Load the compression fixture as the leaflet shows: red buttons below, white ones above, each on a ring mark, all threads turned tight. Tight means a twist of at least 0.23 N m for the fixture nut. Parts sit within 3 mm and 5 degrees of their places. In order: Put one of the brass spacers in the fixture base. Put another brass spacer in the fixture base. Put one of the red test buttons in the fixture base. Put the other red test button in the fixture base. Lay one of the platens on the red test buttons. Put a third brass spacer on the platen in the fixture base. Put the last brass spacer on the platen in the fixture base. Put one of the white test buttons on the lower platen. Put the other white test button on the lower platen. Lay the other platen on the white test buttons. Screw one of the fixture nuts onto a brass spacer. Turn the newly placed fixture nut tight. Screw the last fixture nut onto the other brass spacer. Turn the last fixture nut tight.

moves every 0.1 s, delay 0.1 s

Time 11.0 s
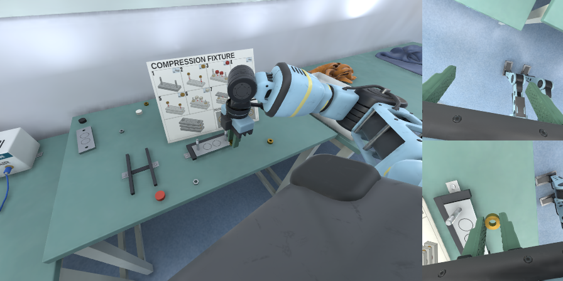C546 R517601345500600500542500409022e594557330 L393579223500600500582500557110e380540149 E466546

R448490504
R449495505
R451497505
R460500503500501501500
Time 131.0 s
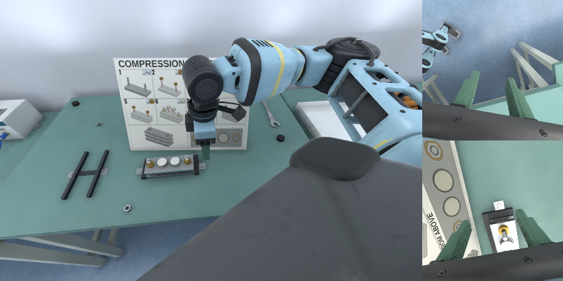C550 R501596325500600500510500401071e580542337 L393579224500600500410500544041e380541150 E466550

R550499511
R550499511
R550498511
R550498510
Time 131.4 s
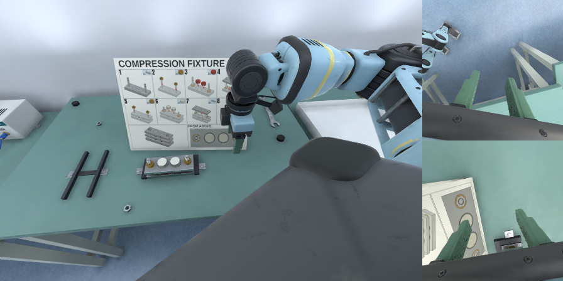C550 R523595330499600500510500401071e603542328 L393579224500600500410500544041e380541150 E466550

R550498511500500499500
R549498513
R545499514
R540500514
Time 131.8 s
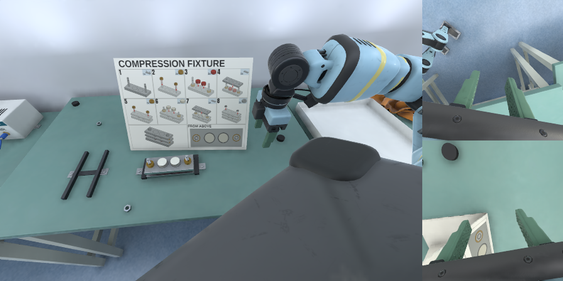C550 R542594334500600500511500401071e617542317 L393579224500600500410500544041e380541150 E466550

R529503511
R517505507
R507504504
hold
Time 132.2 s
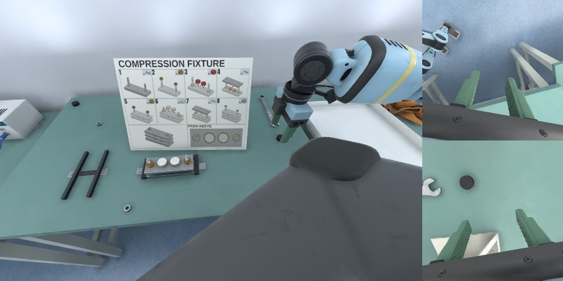C550 R555595339500600500510500401071e626542308 L393579224500600500410500544041e380541150 E466550

hold
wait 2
B501500500
B507496500
B518488500
